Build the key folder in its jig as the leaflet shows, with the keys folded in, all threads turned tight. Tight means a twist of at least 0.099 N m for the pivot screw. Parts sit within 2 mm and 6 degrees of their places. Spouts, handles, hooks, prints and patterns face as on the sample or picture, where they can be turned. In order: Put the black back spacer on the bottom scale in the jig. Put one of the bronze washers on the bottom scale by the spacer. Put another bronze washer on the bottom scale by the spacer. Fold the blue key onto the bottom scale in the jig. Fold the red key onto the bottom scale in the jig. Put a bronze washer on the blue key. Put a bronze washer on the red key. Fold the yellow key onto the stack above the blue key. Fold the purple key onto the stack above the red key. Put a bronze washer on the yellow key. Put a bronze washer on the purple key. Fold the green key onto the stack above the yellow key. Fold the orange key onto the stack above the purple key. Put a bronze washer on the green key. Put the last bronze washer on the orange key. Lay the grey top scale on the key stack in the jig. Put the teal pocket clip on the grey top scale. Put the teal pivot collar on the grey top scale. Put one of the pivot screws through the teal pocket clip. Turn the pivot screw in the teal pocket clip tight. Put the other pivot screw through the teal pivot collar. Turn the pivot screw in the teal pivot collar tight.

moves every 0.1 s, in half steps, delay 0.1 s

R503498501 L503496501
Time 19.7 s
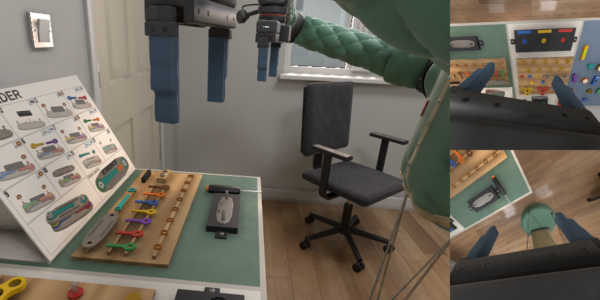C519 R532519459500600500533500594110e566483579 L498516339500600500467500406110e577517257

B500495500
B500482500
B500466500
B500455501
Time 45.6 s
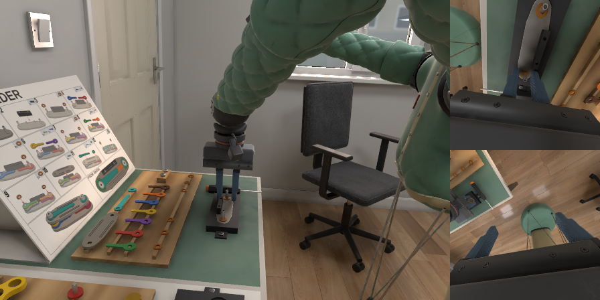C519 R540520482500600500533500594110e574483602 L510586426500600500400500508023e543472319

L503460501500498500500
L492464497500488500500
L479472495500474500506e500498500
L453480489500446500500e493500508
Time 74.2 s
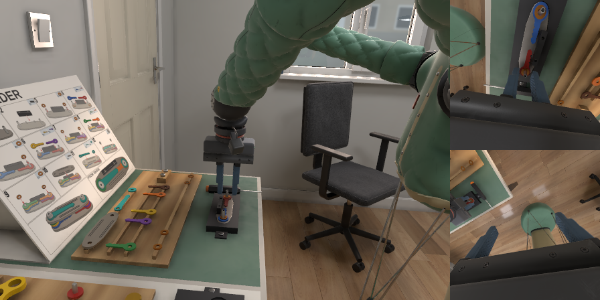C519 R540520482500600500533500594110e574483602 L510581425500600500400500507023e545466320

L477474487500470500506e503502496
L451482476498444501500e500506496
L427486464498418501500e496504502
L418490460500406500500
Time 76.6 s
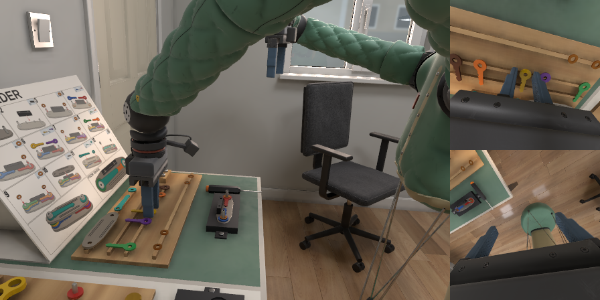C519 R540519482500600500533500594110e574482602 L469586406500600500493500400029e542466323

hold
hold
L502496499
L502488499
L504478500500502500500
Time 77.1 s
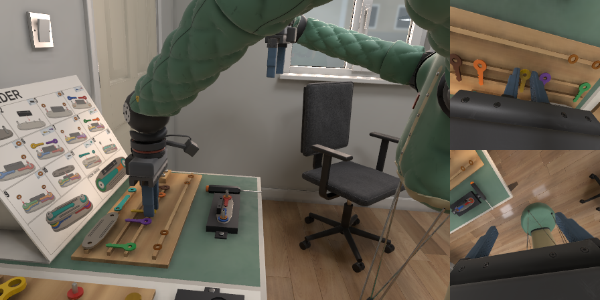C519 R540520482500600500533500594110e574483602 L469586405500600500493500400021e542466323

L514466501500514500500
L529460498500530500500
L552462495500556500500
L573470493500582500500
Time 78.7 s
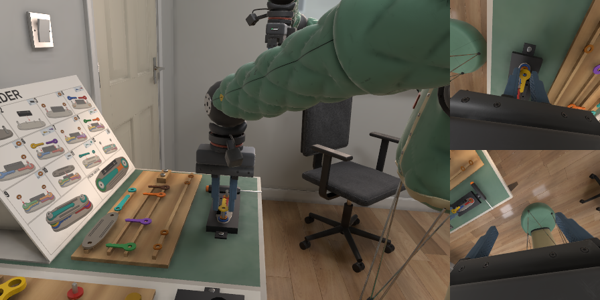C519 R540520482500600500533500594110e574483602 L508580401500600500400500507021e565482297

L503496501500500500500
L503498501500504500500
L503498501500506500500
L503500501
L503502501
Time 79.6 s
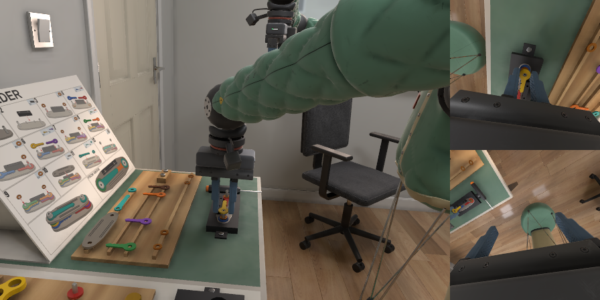C519 R540520482500600500533500594110e574483602 L508582402500600500401500510021e564482297

L503506501
L503506501
L503508501
L503506501
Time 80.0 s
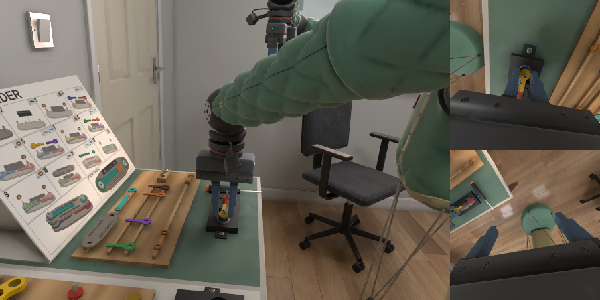C519 R540520482500600500533500594110e574483602 L508584402500600500401500510021e563482298

hold
L502498499
hold
hold
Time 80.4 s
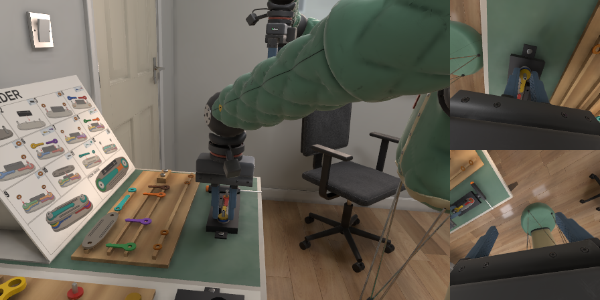C519 R540519482500600500533500594110e574483602 L508585401500600500401500510021e563483298

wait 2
L503498501500500500510
L503498501500500500508
hold
L503496501
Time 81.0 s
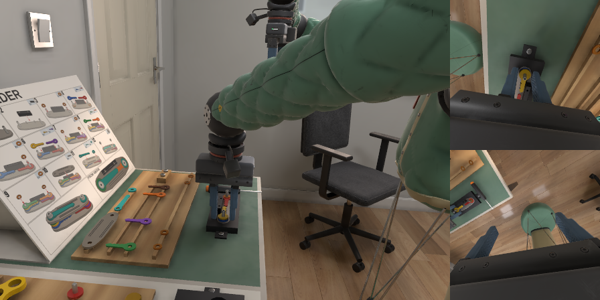C519 R540520482500600500533500594110e574483602 L508586401500600500401500510031e563483298

L503492501
L503486501
L503478501
L503472501
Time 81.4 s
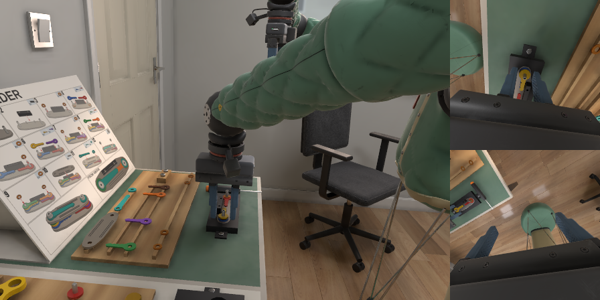C519 R540520482500600500533500594110e574483602 L508584401500600500401500510029e563482297

L497470499500508500500
L487474498498520501500
L466478495498542501500
L442484492500568500500e474486523
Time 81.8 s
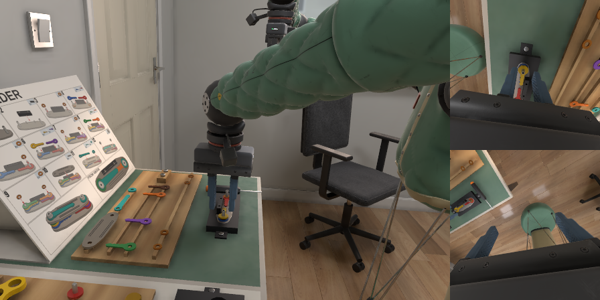C519 R540519482500600500533500594110e574483602 L506579401500600500402500520029e564480298

L425488490500588500500e466488529
L419492488500594500500e461488534
L417494489500596500500e458488536
L419498488500596500500
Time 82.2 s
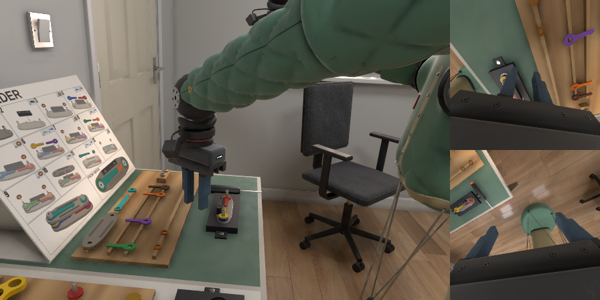C519 R540520482500600500533500594110e574483602 L489577399501600500433500574029e558478303

L421502487501596502500
L426508489499592503500
L441510491499572503500
L464514496501544502500
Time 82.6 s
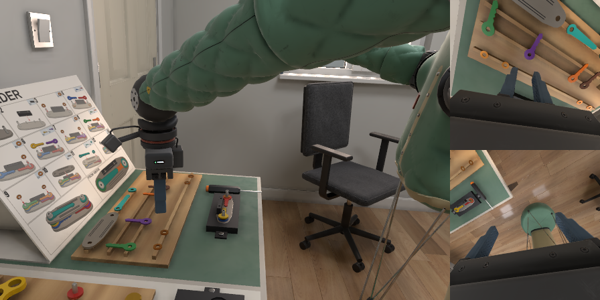C519 R540520482500600500533500594110e574483602 L472579396500600500493500600029e551478309

L486510499501520502500
L499504498
hold
hold
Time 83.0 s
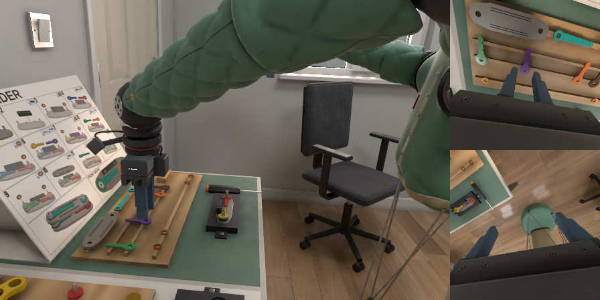C519 R540519482500600500533500594110e574482602 L469582396500600500507500600029e550478309

L504496503500500500500
L503500501
L503506501
L503512501
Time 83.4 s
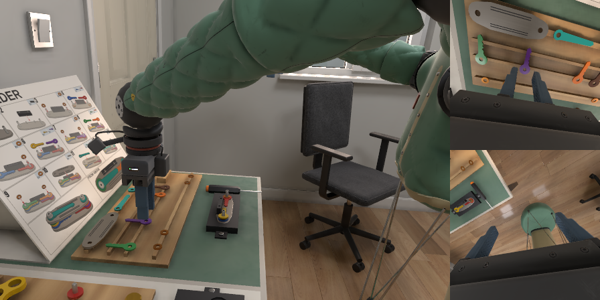C519 R540520482500600500533500594110e574483602 L469582396500600500507500600029e549479310

L503514501
L503514501
L503510501
L503504501
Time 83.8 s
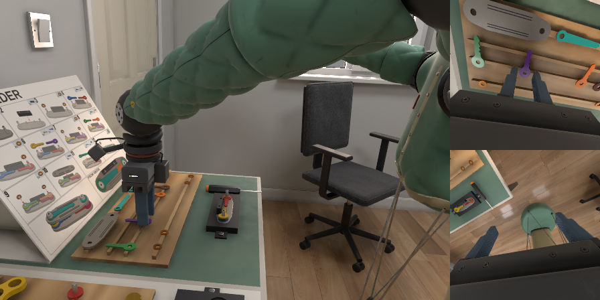C519 R540520482500600500533500594110e574483602 L469586396500600500507500600029e548479310

hold
L503498501500500500471
hold
hold
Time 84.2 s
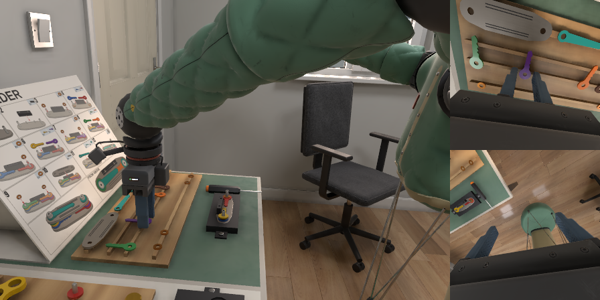C519 R540519482500600500533500594110e574483602 L469586396500600500507500600022e548479311

hold
L503492501
L503484501
L506472503500496500500
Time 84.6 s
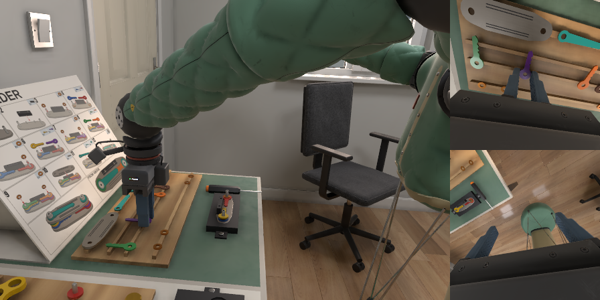C519 R540520482500600500533500594110e574483602 L469585396500600500507500600021e549479310

L516464509500488500500
L532462522500470500500
L551468536500446500500
L569476549500426500500e494480514
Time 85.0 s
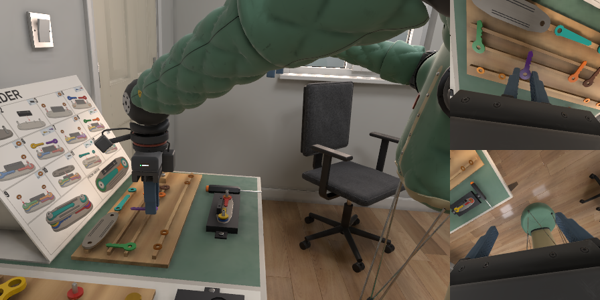C519 R540519482500600500533500594110e574483602 L475579400500600500484500599021e551476310

L576484555500420500500e491478518
L579490555500416500500e488474524
L577494556499414498500e484470529
L576498555499416498500
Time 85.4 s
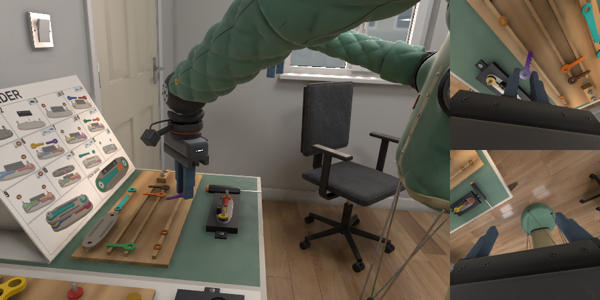C519 R540520482500600500533500594110e574483602 L491577411500600500432500573021e551470312

L580500557500414500500
L576502555500418500500
L568506548502426499500
L554508537502442499500
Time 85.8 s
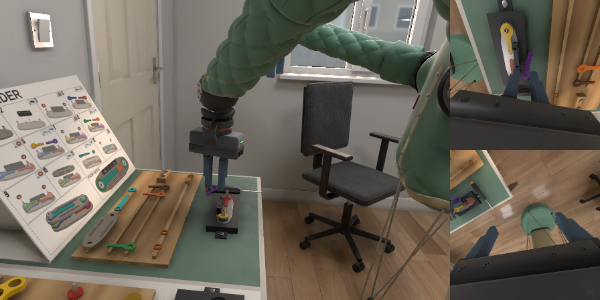C519 R540519482500600500533500594110e574483602 L506578423500600500403500523021e548462320

L531510520502468499500
L514506509500486500500
L504502503500496500500
hold
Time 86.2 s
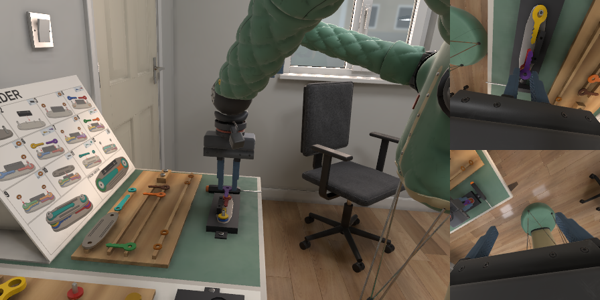C519 R540520482500600500533500594110e574483601 L510580425500600500400500507021e546461322

L503496501
hold
hold
L502498504500498500500
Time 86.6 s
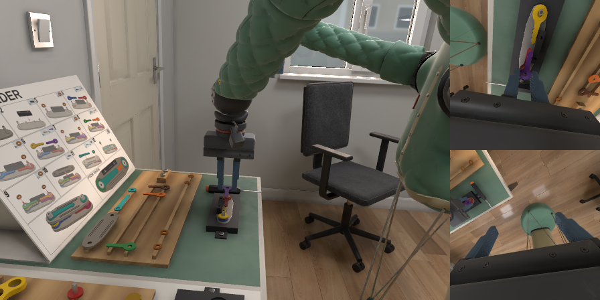C519 R540519482500600500533500594110e574483602 L510580425500600500400500508021e546461322

L502500504500496500500
L502502504
L503504501
L503504501
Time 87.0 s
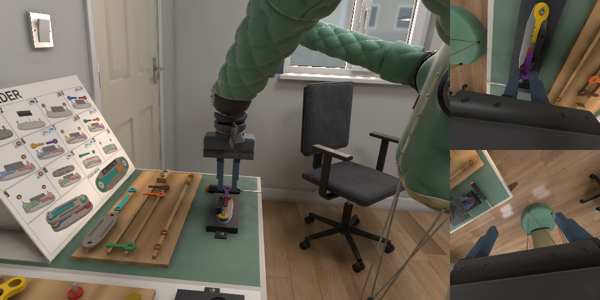C519 R540520482500600500533500594110e574483602 L510581426500600500400500506021e545461323

L503506501
L503506501
L503508501
L503506501
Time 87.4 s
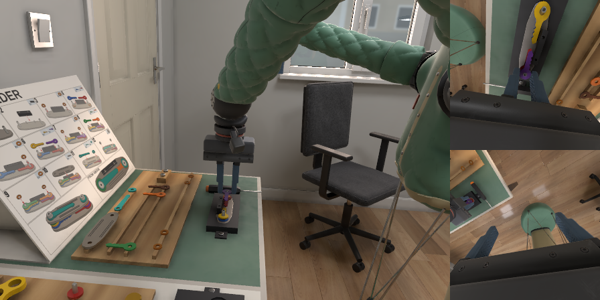C519 R540520482500600500533500594110e574483602 L510583426500600500400500506021e544462324

L503506501
L503506501
L503504501
L503500501
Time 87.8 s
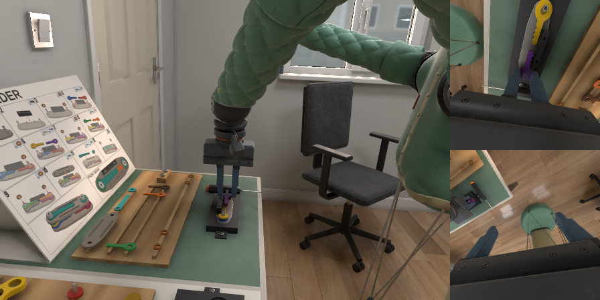C519 R540520482500600500533500594110e574483602 L510585426500600500400500506021e544462324

hold
hold
L503498501500500500510
L503498501500500500508
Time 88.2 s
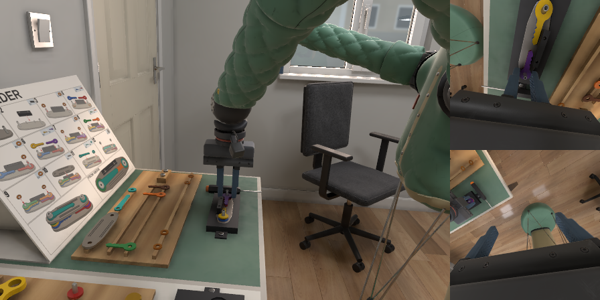C519 R540520482500600500533500594110e574483602 L510585426500600500400500506021e544462324

hold
hold
L503492501
L503486501
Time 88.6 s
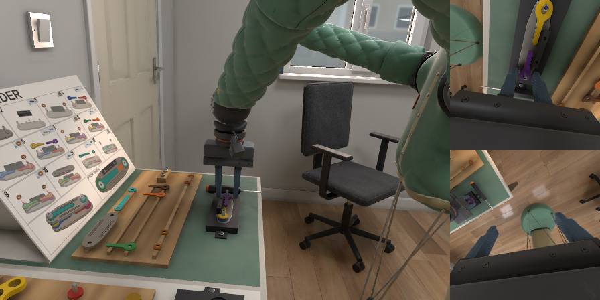C519 R540520482500600500533500594110e574483602 L510585426500600500400500506029e544462324

L503478501
L503472501
L497470495e503504494
L490476485
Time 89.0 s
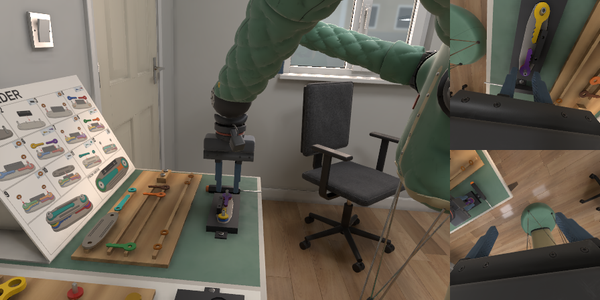C519 R540519482500600500533500594110e574483602 L509580425500600500400500506029e546461322

L475480466500500500494
L456484442
L445486425
L441492418
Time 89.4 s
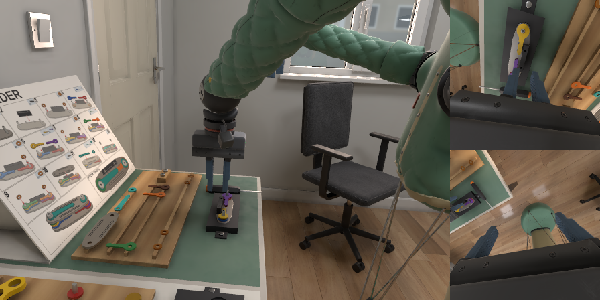C519 R540520482500600500533500594110e574482601 L501577415500600501400500506023e552466313

L439496419498502501500
L438500422
L438504422
L445508425e508536477
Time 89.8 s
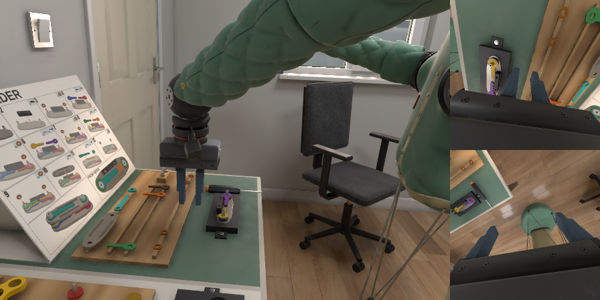C519 R540520482500600500533500594110e574483602 L487578398501600500400501507023e558473305

L458510441e501532486
L477514465e493514499
L491510487
hold
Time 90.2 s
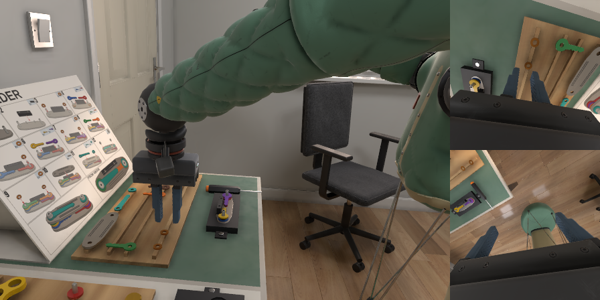C519 R540519482500600500533500594110e574483602 L481581389500600500400500507023e560478302

hold
hold
hold
L500500496
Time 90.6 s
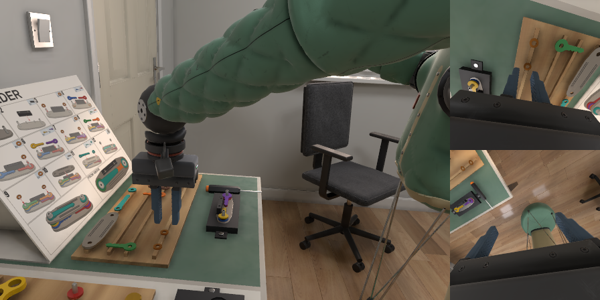C519 R540520482500600500533500594110e574483602 L481581389500600500400500507023e560478302

L499500494
L499502494500502500500
L499504494
L500508496
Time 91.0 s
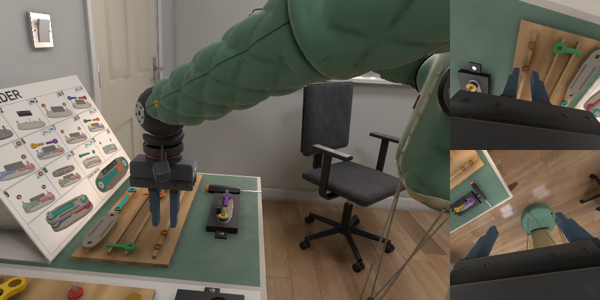C519 R540520482500600500533500594110e574483602 L480583387500600500400500508023e560478301

L502512499
L503512501
L503508501
L503504501
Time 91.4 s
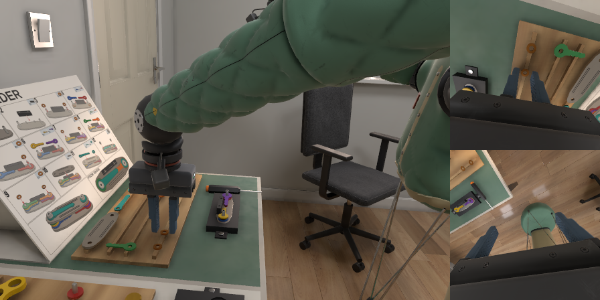C519 R540520482500600500533500594110e574483602 L480586387500600500400500508023e559479302

hold
L503498501
L503496501501500502477
hold
